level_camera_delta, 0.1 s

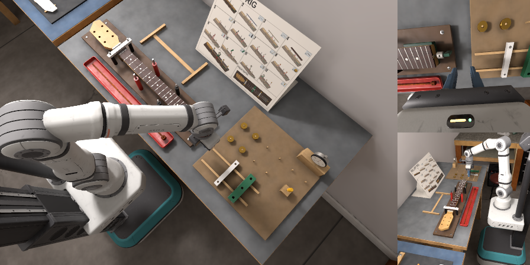R -2 809 231, -1 100 1, 70 1 -71, 31. Camera 891, -2 95 31, 100 2 0

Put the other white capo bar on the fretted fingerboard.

R544511449499500499500
